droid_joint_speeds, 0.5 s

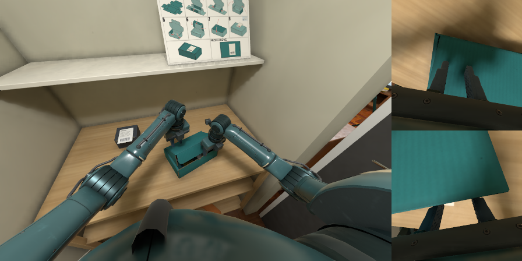R joints 32 28 -37 97 39 -95 16, 489 -184 86, 19 7 -98, 36 -93 0, 50. L joints 54 -9 -47 61 24 -101 65, 541 -29 135, 14 6 -99, 35 -94 -1, 30. Torso joints 475. Base. Head -14 43. Camera 108 -19 608, 71 -17 -68, -24 -97 0

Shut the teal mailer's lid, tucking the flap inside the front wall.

[-0.01, 0.03, 0.02, 0.07, 0.02, -0.04, 0.02, 0.55, -0.10, 0.01, -0.04, 0.05, -0.04, 0.04, 0.04, 0.73, 0.000, 0.000, 0.000, 0.000, 0.00, 0.00]
